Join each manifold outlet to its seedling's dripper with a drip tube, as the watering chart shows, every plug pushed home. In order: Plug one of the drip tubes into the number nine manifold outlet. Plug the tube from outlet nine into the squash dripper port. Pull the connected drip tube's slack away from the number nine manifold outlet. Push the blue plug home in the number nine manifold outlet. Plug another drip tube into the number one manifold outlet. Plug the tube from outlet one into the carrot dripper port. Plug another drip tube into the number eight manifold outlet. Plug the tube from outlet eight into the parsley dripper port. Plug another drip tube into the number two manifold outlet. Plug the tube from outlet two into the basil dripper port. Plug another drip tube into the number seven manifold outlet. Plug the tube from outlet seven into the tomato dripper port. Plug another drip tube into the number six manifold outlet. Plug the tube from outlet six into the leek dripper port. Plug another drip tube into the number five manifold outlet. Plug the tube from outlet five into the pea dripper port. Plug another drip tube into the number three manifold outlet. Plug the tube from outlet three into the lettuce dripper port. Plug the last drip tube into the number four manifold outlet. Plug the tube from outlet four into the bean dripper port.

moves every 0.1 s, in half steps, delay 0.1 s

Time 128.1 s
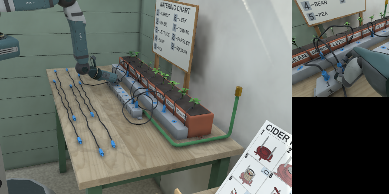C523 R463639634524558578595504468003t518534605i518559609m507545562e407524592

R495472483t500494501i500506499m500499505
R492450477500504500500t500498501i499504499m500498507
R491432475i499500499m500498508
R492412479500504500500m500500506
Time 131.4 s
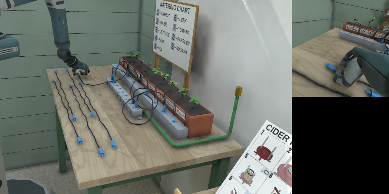C523 R403647672478588543592504539010t517529607i518565608m507544574e379516619

R492524512
R497516505
R500508500500500500500
R500508500i500500501
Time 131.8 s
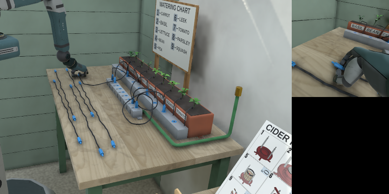C523 R401651675477587543591503542010t517529607i518564607m507544574e378521621

hold
hold
Rt500505500i500496501
hold
hold
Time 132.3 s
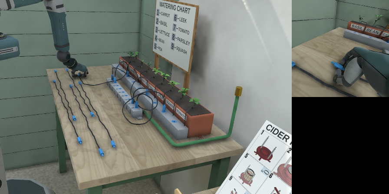C523 R401651675477587543591503542007t518531607i518562607m507544574e378521621

Rt500503500i500496501
Rt500498500i500498501
Rt500500498i500498499
Rt501504497i501496497m500500497
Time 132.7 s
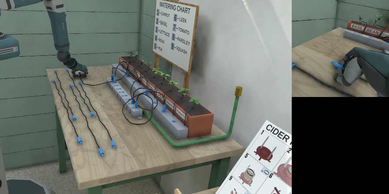C523 R402651676478587543591503542004t518532607i518560608m507544574e378521621

Rt501508496i501494497
Rt501507497m500500497
Rt500507497i501494498m500500497
Ri501493498m500500497
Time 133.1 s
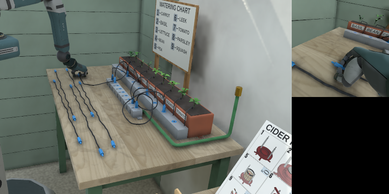C523 R401651675477587543591503542002t518534605i519558606m507544571e378521621

Rm500500497
Rm500500497
R498504498t501508497i501492497m500500497
R497494496t502510496i502490496m500500497
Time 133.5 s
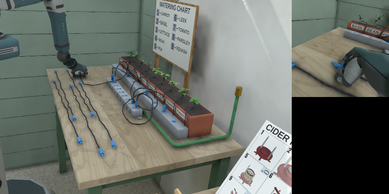C523 R401651675477587543591503542002t518535605i519558606m507544567e378521621

R499480496m500500497
R506456497499498496500t501510496
R511440496498494492500t501506498i501494498m500501498
R521432504494482481500t500505498i500495498
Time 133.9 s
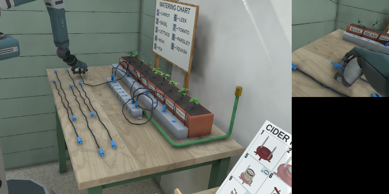C523 R402644675479588542590501543001t518535606i519558607m507544564e378516620

R531428514490470467500
R539430521488464458500
R541436525487462454500t501505498
R542444527487462454500t501506498i501494497
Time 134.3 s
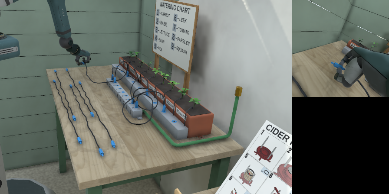C523 R410629677494594532577484562002t518534606i518558608m507545563e377504615

R542450527485464452500
R546458526484464450500t501507497i501493496
R548464527484466450500t501509496i502492496
R552472527484468450500t501510495i502491495
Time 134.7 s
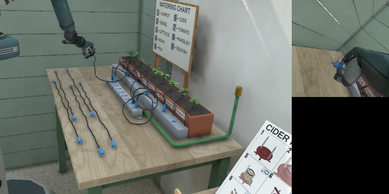C523 R420618683522595523548469582002t518534606i518558608m507545563e376499612

R556480526482470448500t501511494i502490494
R558486526482472447500t502512494i502489493
R560492527482472447500
R563498529480474447500
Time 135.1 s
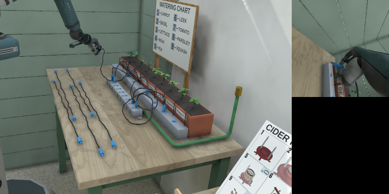C523 R434613688552583519515469594001t518535606i520558607m507545563e378501612

R566502528477476445500t501511495
R568508528477478445500
R568514528479480445500
R566528528480482447500
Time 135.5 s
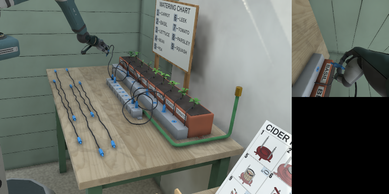C523 R450613695578559518488485598001t518535606i521558607m507545563e382511615

R562540525481486455500
R546556518486492470500
R527562511
R513554506499500496500
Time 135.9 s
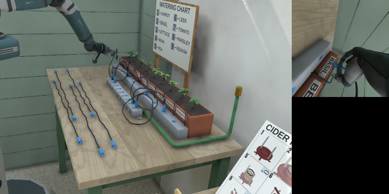C523 R462623700590538519478503598001t517535606i521558607m507545563e387532617

R507540503
R500522502t503509496i500490494
Rt503505498i499493496
Rt502504499i498495497
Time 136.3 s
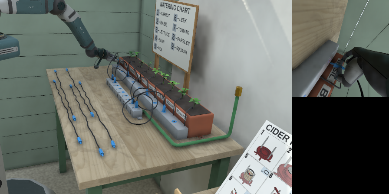C523 R463628700591537519478503598002t518535606i521558608m507545563e388537617

R500502500
hold
Rt501505497
hold
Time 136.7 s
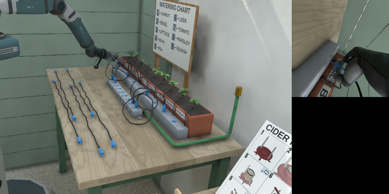C523 R463628700591537519478502598003t519534607i518558607m507545563e388537617

hold
hold
hold
hold
R500506498
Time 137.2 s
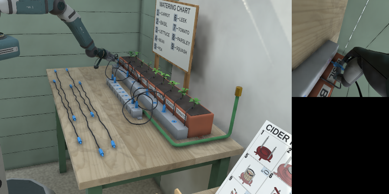C523 R463628700591537519478502598003t520534606i518558607m507545563e388537617

R497508496
R500510498
R500512500498500500500
R500512502491498498500t499505498
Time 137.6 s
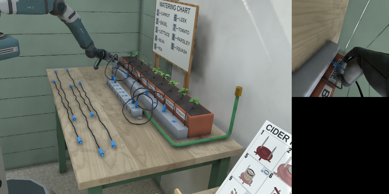C523 R463630700591537519478503598003t520534606i518558607m507545563e388539617

R499510504487496496500
R499510504485494497500
R499510504487496498500
R500508502494498499500t500506498i501494497
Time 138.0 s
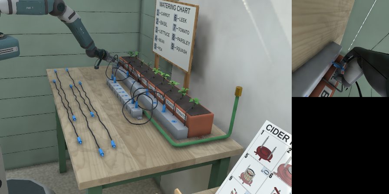C523 R463630701591537519475513596003t518534606i518558607m507545563e388539618

Rt501507497i501493496
Rt501508497i501492496
Rt502510496i502491495
Rt502513494i503488493
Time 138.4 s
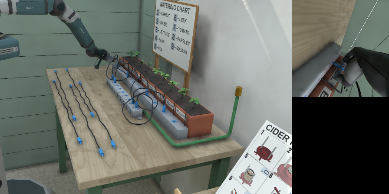C523 R463631701591537519475513596002t518534606i518558607m507545563e388539618

R500506498506500497500t503519489i504482488m500500501
R499508496513502495500t503521488i505481487
R499512496i505480486
R501518496m500500499
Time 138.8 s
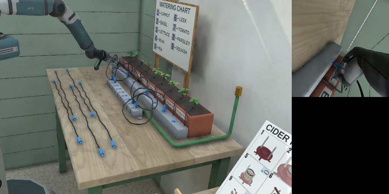C523 R463631701592534520476508597001t518536605i518558607m507545563e388540618

R501522496
R501526494
R501530494
R501532494
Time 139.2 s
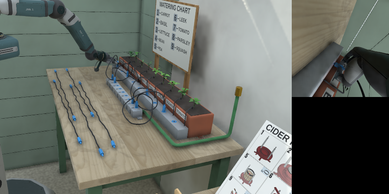C523 R463632700592533520476508597000t517536605i518558607m507545562e388542618

R501528494t503520488i504480487
hold
R501524494498500500500
hold
R501522494t503515491i503484490
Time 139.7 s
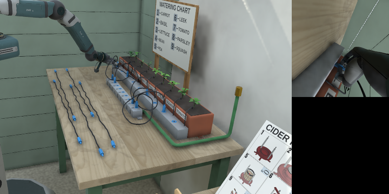C523 R463633700592533520476507597000t517536605i518558608m507545562e388544618

R500512498t501505497i501494497
R500504500t500499500i500501500
R500502500t500497500i499503500
R500500498500500500500t500496500i500505500
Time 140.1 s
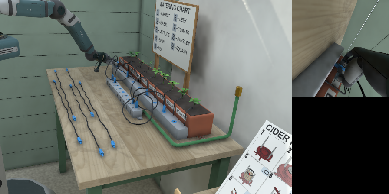C523 R463633700592534520476508597002t516535606i518559608m507545562e388543618

R491486498498500502500t500496500i500503500
R483468495493498505500i500503500m500500501
R477448494486498511500m500499505
R474436493477498521500t501499501m500498507
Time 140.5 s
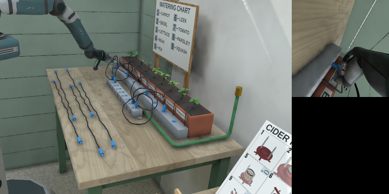C523 R461630700591536520475509596008t516531606i518563608m507545562e387537618

R481434497466502535500m500499508
R492438500462508546500m500500506
R498440502476522554500m499500505
R503444504492538554500
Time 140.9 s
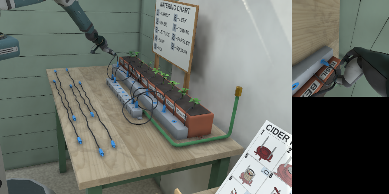C523 R456617699580559508473524593009t517530606i518564608m507543571e384518616

R505450503507548549500
R505456503517554544500
R504462501524556538500
R506466499527556536500
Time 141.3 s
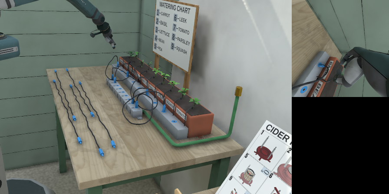C523 R456606699552585489497515599009t517530606i518564608m506543574e385515615

R506468497529556533500
R503470495531556533500
R500472490531556533500
R494472481531554533500
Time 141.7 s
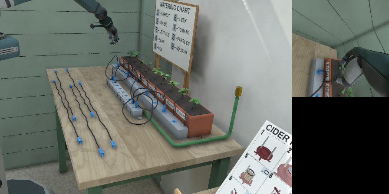C523 R456599698524597493537498593009t517530606i518564608m506543574e385511612

R485474462530554531500
R471482443530552529500
R454500419525544524500
R440518401518534519500
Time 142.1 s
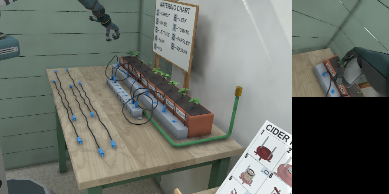C523 R451594691501599511572491569009t517530606i518564608m506543574e383498606

R435532394516530517500
R435544392516530517500
R435550394516530517500
R438554398516530517500
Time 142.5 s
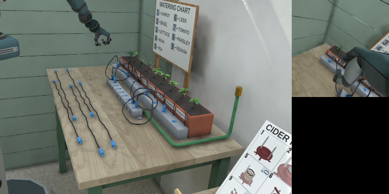C523 R437599670493596526588493548009t517530606i518564608m506543574e378485597

R440562401516530517500
R442572407515528515500
R447586416512524512500
R455598427508518511500
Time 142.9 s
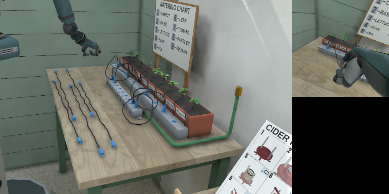C523 R423611649489591541596500526009t517530606i518564608m506543574e380484595

R467604445505512507500
R476604462503506504500
R485592474500502500500
R488576482
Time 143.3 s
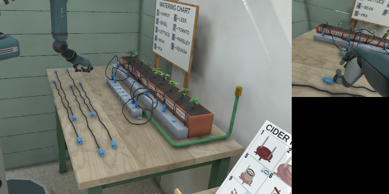C523 R415635636489588546599504516009t517530606i518564608m506543574e391504603

R493554487500502500500
R496536491
R499520494
hold
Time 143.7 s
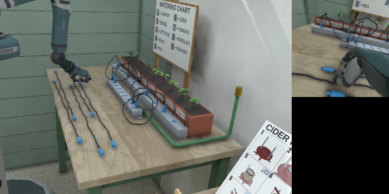C523 R414645634490588546599504516009t517530606i518564608m506543574e394512604

hold
hold
R491504518500494500500
R484510534500490500500
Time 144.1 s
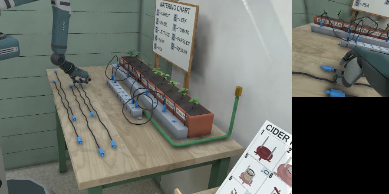C523 R413646635489588546598503517009t517530606i518564608m506543574e394513605

R484522534500490500500
R487530527500492500500
R493526516
R497518507
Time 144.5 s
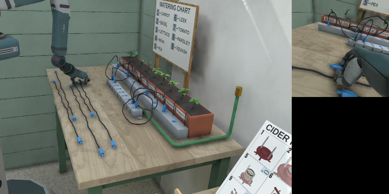C523 R410650640487588545597503522009t517530606i518564608m506543574e392516609

R498510502
Ri499501501
hold
hold
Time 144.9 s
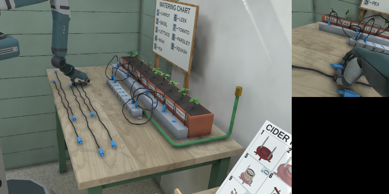C523 R410651641487588545597503523009t517530606i518564607m506543574e392518610

Rt500505500i500496501
hold
hold
Ri500495501
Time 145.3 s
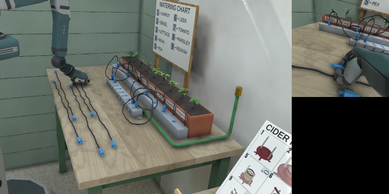C523 R410651641487588545597503523005t518533607i518562607m506543574e392518610

hold
Rt500500499i500500501
Rt500502498i500497498
Rt500506497i501494497m501500497
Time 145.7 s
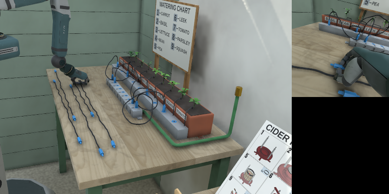C523 R410651641487588545597503523003t518533607i518560608m506543574e392518610

Rt501508496i502491496
Rm500500497
Rm500500497
Rt500508497m500500497
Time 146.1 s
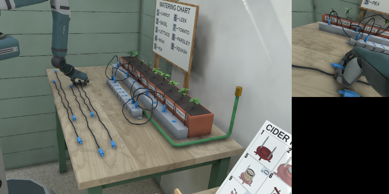C523 R410651641487588545597503523001t518534606i519558606m506543571e392518610

Rm500500497
Rm500500497
hold
R500500498t501511495i501490496m500500497
R500488498i501489495
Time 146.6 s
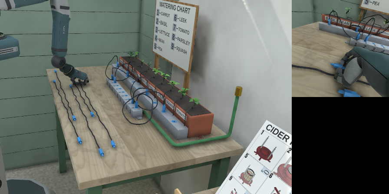C523 R410651641487588545597503523001t518535606i519558607m506543566e392518610

R503470495t501510495i501491496m500501498
R506450491500500498500t500506497i500494498m500501498
R511432486497496493500t500505497i501495498
R521416480491488483500m500501499
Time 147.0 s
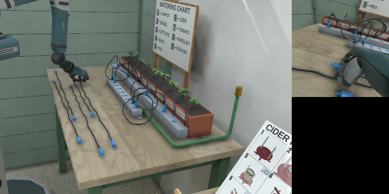C523 R411645640487589545597503522001t518534606i519558607m506544564e391511608

R528404474487482474500t500506497
R533394471484478468500t500508497i501493497
R539392470481476465500t501509496i502492496
R541394468478474461500t501510495i502491495
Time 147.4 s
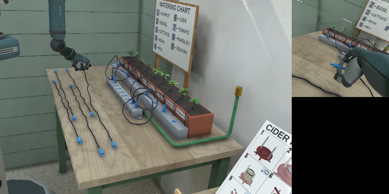C523 R417624634499593536593488534002t518534606i518558608m506545563e386492597

R548400462474474460500t501511494i502490494
R556408453471476457500t501512494i501489494
R565424445469480457500t501510495i501491495
R573440437465484456500t501511494i502490494
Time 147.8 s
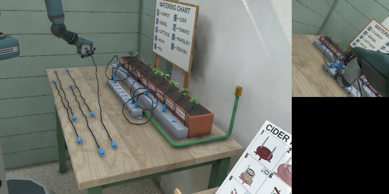C523 R430599624526595517576469557002t518535606i518557607m506545563e376473580

R580456430463486456500t501512494i502489494
R587470424461490459500
R588486420460494461500
R590498418458496463500
